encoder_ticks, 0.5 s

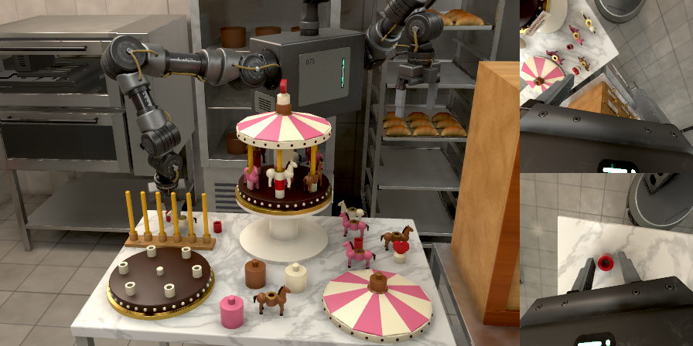R joints 21 108 -81 125 -43 -5 123, 84 -561 18, -25 9 -97, 33 94 0, 43. L joints 131 -10 -115 70 -74 48 168, 527 -26 362, 0 0 -100, 0 100 0, 110. Torso joints 825. Base. Camera 1378 -1088 755, -76 51 -40, 56 83 -2
2284,3280,1129,3468,1554,1989,3442,43,3536,1935,740,2847,1202,2599,3958,110,825,0,0,2048

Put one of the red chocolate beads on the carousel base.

2284,3279,1129,3466,1555,1989,3442,19,3536,1935,740,2847,1202,2599,3958,110,825,0,0,2048
